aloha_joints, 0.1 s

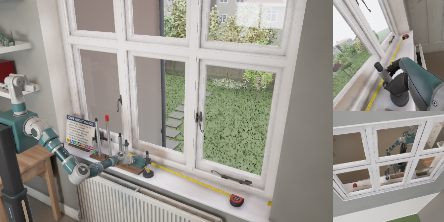R joints -2 48 -2 84 -17 -39 147, 566 -558 131, 88 -1 -47, 0 -100 2, 18, tips 14 31 124, 24 64 125, 5 65 125, -10 43 56, -22 42 51. Torso joints 810. Base. Camera -851 -1555 1233, 79 47 -39, 51 -86 -1
[-0.036, 0.838, -0.042, 1.470, -0.305, -0.689, 2.559, 0.19, 0.014, 0.031, 0.124, 0.024, 0.064, 0.125, 0.005, 0.065, 0.125, -0.010, 0.043, 0.056, -0.022, 0.042, 0.051, 0.810, 0.000, 0.000, 0.000]

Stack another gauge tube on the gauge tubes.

[-0.035, 0.832, -0.047, 1.459, -0.320, -0.683, 2.570, 0.03, 0.017, 0.057, 0.113, 0.022, 0.051, 0.121, 0.005, 0.049, 0.119, -0.011, 0.042, 0.056, -0.021, 0.041, 0.051, 0.810, 0.000, 0.000, 0.000]
